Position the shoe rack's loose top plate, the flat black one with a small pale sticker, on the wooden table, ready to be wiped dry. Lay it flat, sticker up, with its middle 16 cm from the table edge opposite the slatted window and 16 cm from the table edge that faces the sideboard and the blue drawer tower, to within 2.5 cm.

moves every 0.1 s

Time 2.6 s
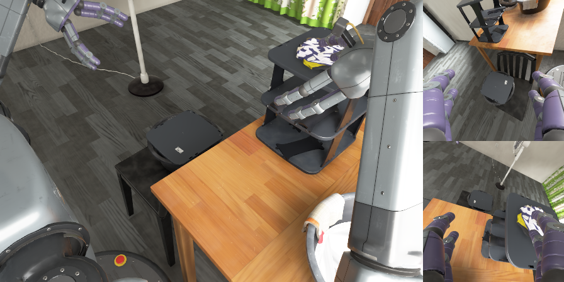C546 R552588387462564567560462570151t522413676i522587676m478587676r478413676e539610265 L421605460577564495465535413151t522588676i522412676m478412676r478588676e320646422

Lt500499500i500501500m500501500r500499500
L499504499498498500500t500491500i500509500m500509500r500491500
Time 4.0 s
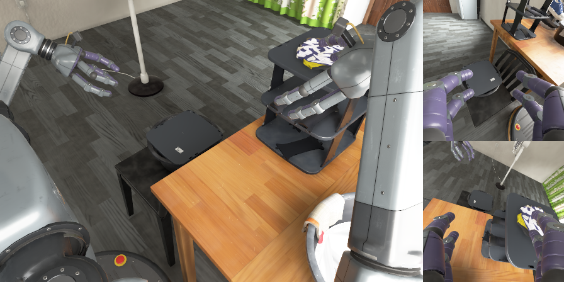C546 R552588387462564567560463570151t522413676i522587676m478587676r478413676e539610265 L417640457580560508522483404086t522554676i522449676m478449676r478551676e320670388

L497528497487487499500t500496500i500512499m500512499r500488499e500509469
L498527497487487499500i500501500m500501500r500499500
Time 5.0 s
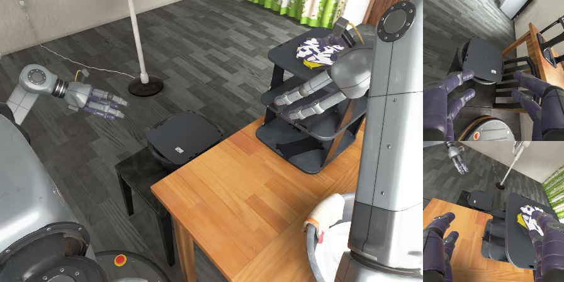C546 R552588387462564567560462570151t522413676i522587676m478587676r478413676e539610265 L416669455576562519560444443080t522550676i522451676m478451676r478549676e323676358

L502527499487487499500
L502526500488487499500e508504485
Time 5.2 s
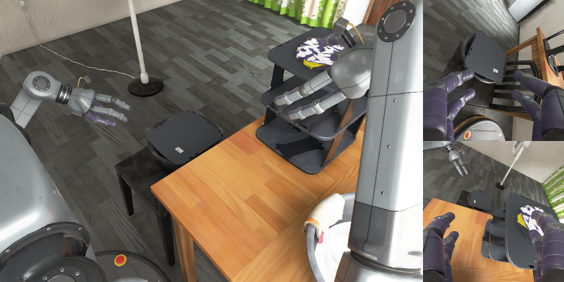C546 R552588387462564567560462570151t522413676i522587676m478587676r478413676e539610265 L416676455575563521565437458080t522550676i522451676m478451676r478549676e324676355

L503526500488486499500e510504486
L504526500487486499500e509504488
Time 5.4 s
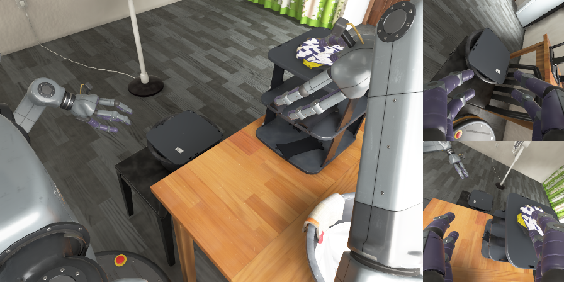C546 R552588387462564567560462570151t522413676i522587676m478587676r478413676e539611265 L417682455573565522568432472080t522550676i522451676m478451676r478549676e327678351

L505527500487487499500e509504490
L506526502488487499500e510504492
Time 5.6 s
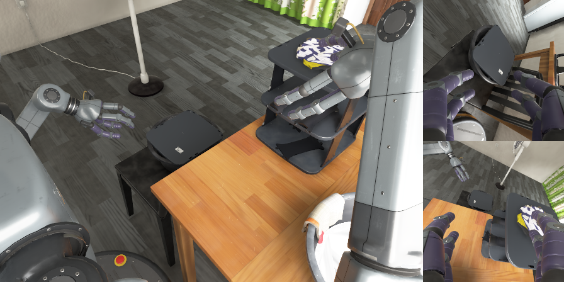C546 R552588387462564567560462570151t522413676i522587676m478587676r478413676e539611265 L418687455572566523569430483080t522550676i522451676m478451676r478549676e329678349

L507525502488486499500e511505494
L509525502488486499500e512506496
